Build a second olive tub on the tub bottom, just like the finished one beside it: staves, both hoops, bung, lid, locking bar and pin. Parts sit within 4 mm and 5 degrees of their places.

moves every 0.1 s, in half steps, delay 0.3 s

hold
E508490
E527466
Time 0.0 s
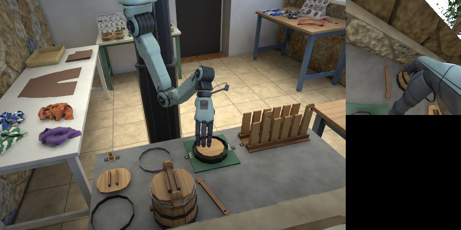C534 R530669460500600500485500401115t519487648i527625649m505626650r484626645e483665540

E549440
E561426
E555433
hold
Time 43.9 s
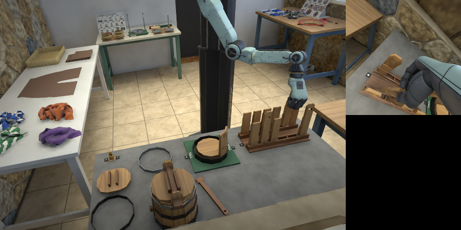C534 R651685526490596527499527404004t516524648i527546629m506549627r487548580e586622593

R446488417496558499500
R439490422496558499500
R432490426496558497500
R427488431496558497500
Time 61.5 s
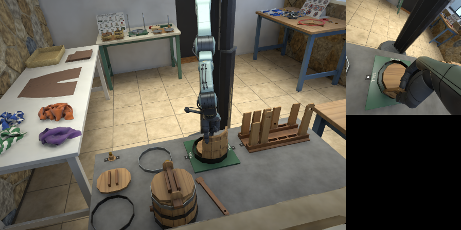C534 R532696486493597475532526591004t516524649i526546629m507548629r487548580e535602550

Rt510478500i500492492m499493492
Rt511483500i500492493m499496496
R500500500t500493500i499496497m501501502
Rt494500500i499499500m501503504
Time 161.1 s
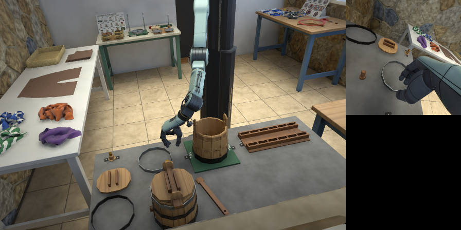C534 R487704487503600495401504516061t519516652i530599654m508593653r486547601e529622571

Ri499508498m499515497
Rr501518498
Rr500511499
B501500500
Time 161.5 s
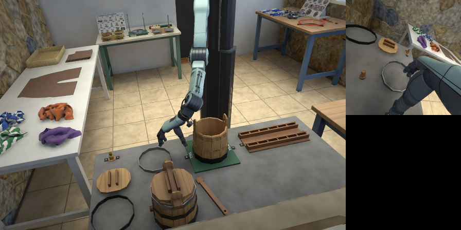C534 R487705487503600495401504516115t519488648i527624649m505622651r484617646e529622571

Rm500501500r500504500 B507500499
B514500498
B522500502
R497504495500500500500 B529500504
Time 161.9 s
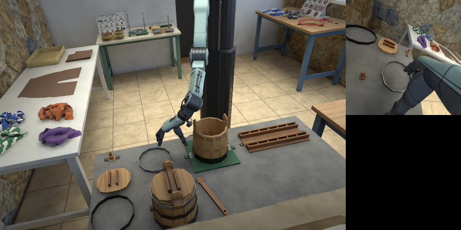C534 R483704487502600494402503517115t519487647i527626649m505626650r484626646e527622570

B536501506
B542501505
B547501502
B551502500
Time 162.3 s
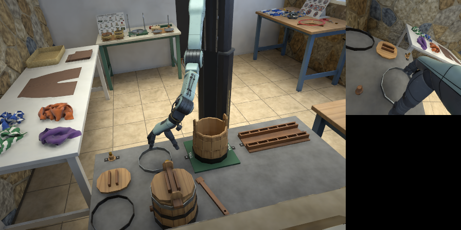C534 R471704476502600494402503519115t519487647i527626649m505626650r484626646e518622560

B555502498
B558502494
B560502492
B561502490
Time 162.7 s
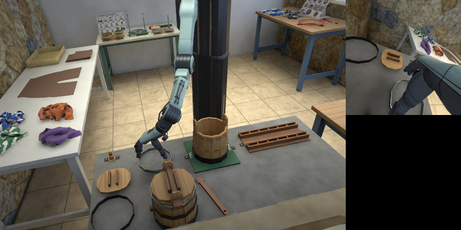C534 R456704461502600494402503521115t519487647i527626649m505626650r484626646e503622542

B561502488
B561501487
B559501486
B555501488
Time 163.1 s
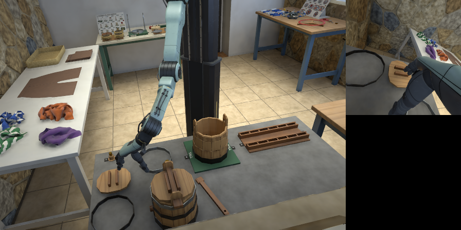C534 R436705441502600494403503524115t519487647i527626649m505626650r484626646e484622522

B551501488
B548501488
B543501489
B536501490
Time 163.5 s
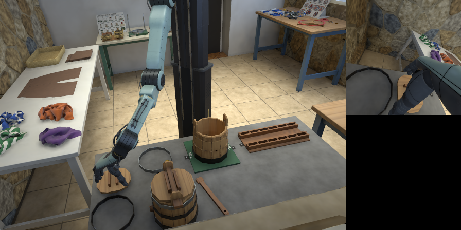C534 R414705424502600494404504527115t519487647i527626649m505626650r484626646e466622503

B529501491
B522501493
B515501494
B508501497
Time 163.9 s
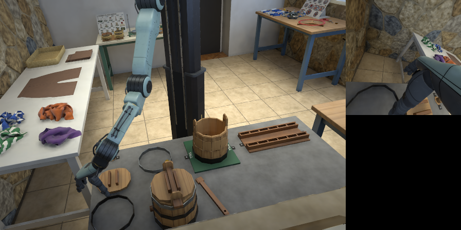C534 R399705413502600494404504529115t519487647i527626649m505626650r484626646e453622491

R502498502
hold
hold
hold
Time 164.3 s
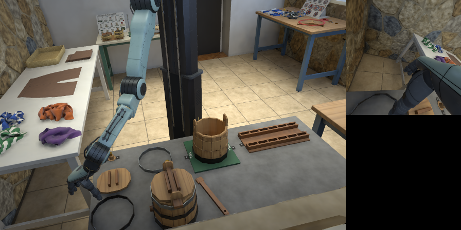C534 R395705412502600494405504530115t519487647i527626649m505626650r484626646e449622489

hold
hold
hold
hold
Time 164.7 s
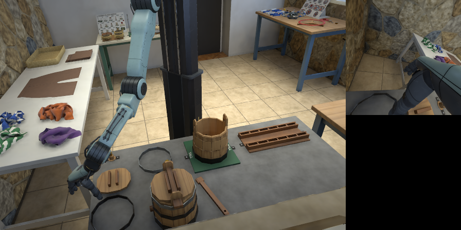C534 R396705412502600494405503530115t519487647i527626649m505626650r484626646e450622489

R504500498t500502501i500498501m500498500r500498500 B500500500
R506500496t500505501i500494501m500494500r500495500
R506500496t500509501i500491501m500491500r500492500
R506500498t500511501i500491500m500490500r500490500
